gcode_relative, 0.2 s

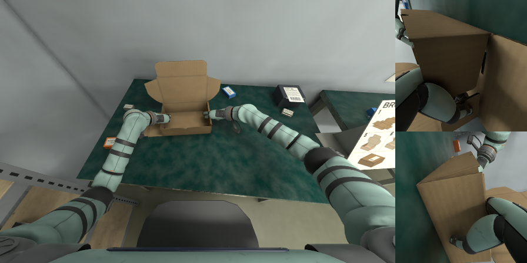R 586 -60 809, 54 28 -80, -5 95 30, 8, tips 12 34 103, 18 54 104, 4 56 105. L 584 177 808, 73 19 -65, -13 98 14, 0, tips 12 -31 104, 18 -41 105, 3 -41 104. Base. Head 0 49. Camera 140 0 1345, 55 0 -83, 0 -100 0

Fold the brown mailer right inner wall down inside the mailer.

T1 G91 G1 X0.0 Y0.0 Z0.0 A0.0 B0.0 C0.0 S0.0
T1 M100 (thumb) 0.0 1.1 -1.0
T1 M100 (index) 0.2 -1.2 -0.1
T1 M100 (middle) 0.0 -1.0 0.0
